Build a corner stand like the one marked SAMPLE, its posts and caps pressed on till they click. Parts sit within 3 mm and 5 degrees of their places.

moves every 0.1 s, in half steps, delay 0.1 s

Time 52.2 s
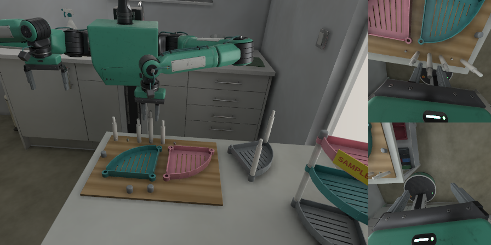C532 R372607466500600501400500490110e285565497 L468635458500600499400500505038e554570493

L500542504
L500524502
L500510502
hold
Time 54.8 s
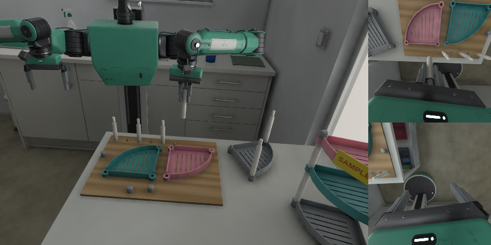C532 R372607466500600501400500490110e285565497 L506609455499600498402500520017e575567520

L600522491498512498500
L598526492498512498500
L596528492500512498500
L596534492500512498500
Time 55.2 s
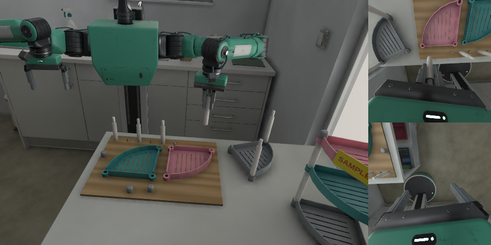C532 R372607466500600501400500490110e285565497 L526613453499600498404500528017e580572529

L592540492500512500500e514516533
L584546492500510500500
L570550493498508498500
L544548497
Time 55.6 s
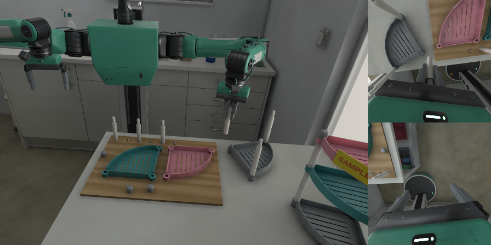C532 R372607466500600501400500490110e285565497 L546622451499600499407499537017e583576537

L516538499500502500500
L502520500
L498504502
hold
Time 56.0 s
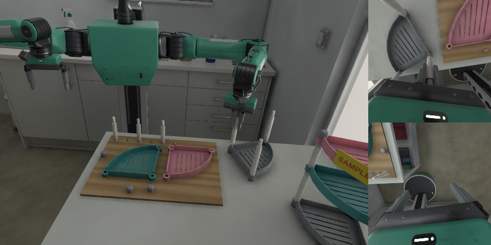C532 R372607466500600501400500490110e285565497 L552631450499600499408500539017e584579538

hold
hold
hold
L496496502
hold
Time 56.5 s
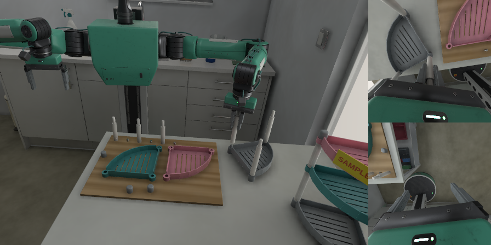C532 R372607466500600501400500490110e285565497 L552631450499600498408500539017e584579539

hold
L498498502
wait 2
L498506500
L498514500
L498516500
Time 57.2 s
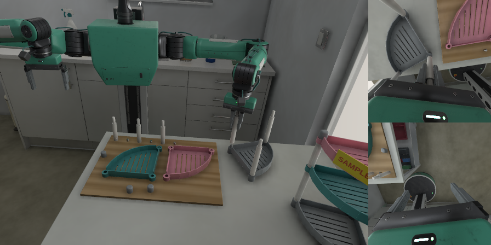C532 R372607466500600501400500490110e285565497 L551632450499600499408500539017e584579538

L498512500
L498510502
L500510502
hold
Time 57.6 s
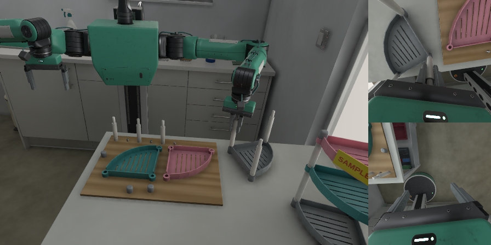C532 R372607466500600501400500490110e285565497 L551635450499600499408500539017e584580538

hold
L498498502
hold
L498500502
L498508502
L498518502
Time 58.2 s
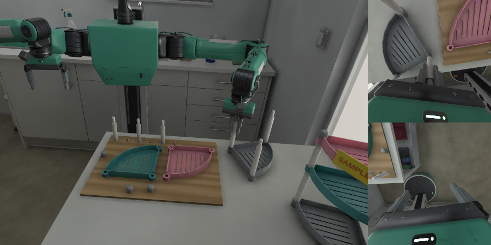C532 R372607466500600501400500490110e285565497 L551637450499600498408500539017e584580538

L500522502
L500532502
hold
hold
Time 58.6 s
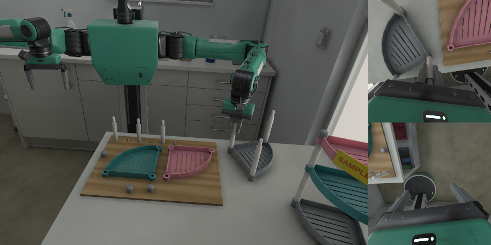C532 R371607467501600500400501490110e285565497 L551637450500600498408501539017e584581538

L500518502
L500504502e500494502
L500494502
L500484502500500500500
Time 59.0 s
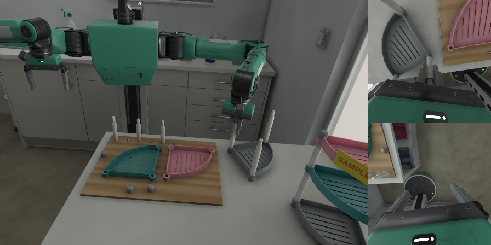C532 R372607466500600501400500490110e285565497 L551637450499600498408500539017e584580538

L498484504
hold
L498494502
hold
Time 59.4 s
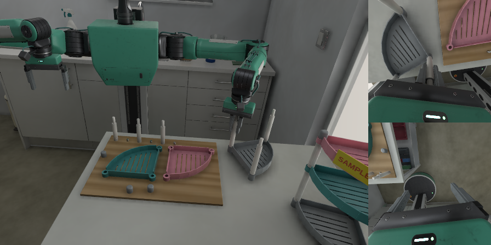C532 R372607466500600501400500490110e285565497 L551636450499600499408500539017e584580538

hold
hold
L498502502
L498506502
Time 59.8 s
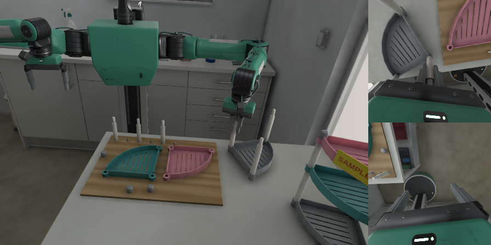C532 R372607466500600501400500490110e285565497 L551636450499600499408500539017e584579538

L498508502
L500506502500500498521
hold
L500500502500500500500
